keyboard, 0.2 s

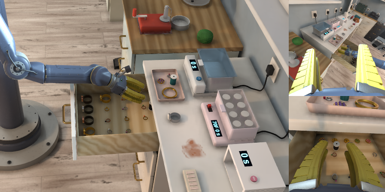R 98 1381 1433, 88 47 5, 5 0 -100, 53. L -2 986 1768, 53 38 -76, -68 -34 -65, 110. Camera 1478, 5 70 72, 100 -8 0

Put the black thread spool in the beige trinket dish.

R> d16 f14 x5
